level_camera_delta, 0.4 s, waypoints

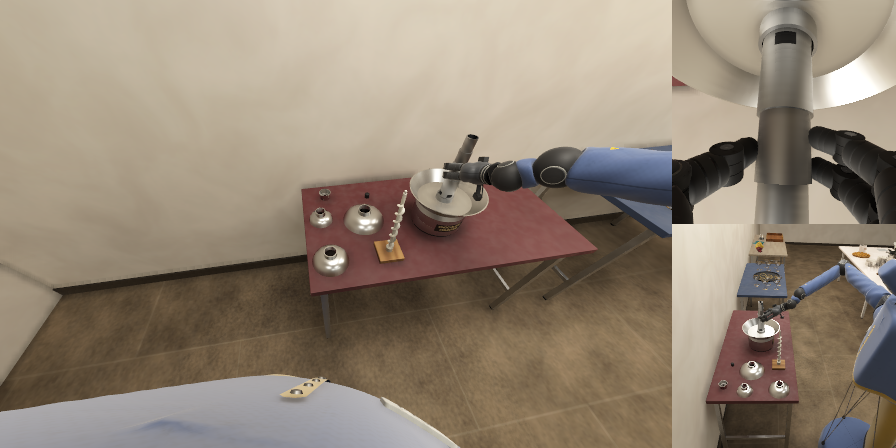R 453 489 704, 3 52 85, -100 -2 4, 41, tips 0 -33 176, 15 30 177, -15 32 178. Base. Camera 769, 0 74 67, 100 1 0

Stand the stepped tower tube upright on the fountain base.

R500500499500500500516t500490500i500511500m500510500 B500500500
